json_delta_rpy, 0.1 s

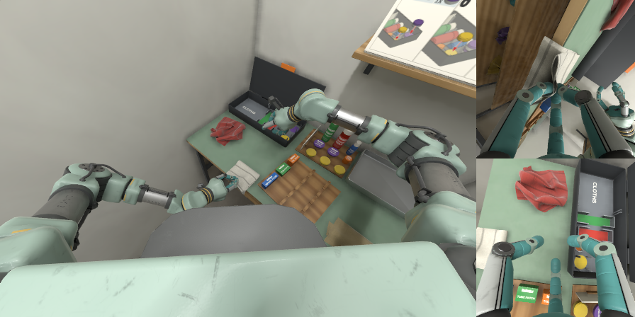R 612 -174 964, 45 35 -82, 42 -89 -15, 44, tips 0 -30 146, 26 15 147, -26 15 147. L 423 -3 831, 60 -65 -47, 80 41 44, 0, tips 0 5 148, 8 -7 149, -6 -3 148. Base. Head -3 56. Camera 97 -5 1492, 55 -3 -83, -5 -100 0

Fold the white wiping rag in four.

{"left": {"position": {"x": -1.7, "y": 2.0, "z": -2.7}, "rotation": {"roll": -1.1, "pitch": -1.4, "yaw": 0.0}, "grip": 0.33}}
